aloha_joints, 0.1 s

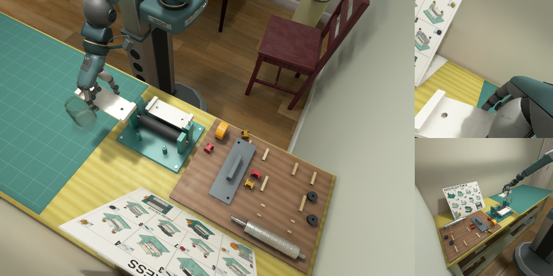R joints 82 18 113 10 21, 161 -553 196, 23 -4 -97, -16 -99 1, 44, tips 16 4 125, 15 82 126, 6 45 63. Torso joints 694. Base. Camera 583 -803 790, -14 44 -89, 88 47 9
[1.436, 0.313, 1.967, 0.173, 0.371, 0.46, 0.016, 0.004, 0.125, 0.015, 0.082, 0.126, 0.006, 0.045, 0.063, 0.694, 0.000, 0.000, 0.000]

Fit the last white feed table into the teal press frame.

[1.442, 0.311, 1.968, 0.173, 0.368, 0.30, 0.016, 0.019, 0.125, 0.016, 0.069, 0.124, 0.006, 0.045, 0.063, 0.695, 0.040, 0.000, 0.000]
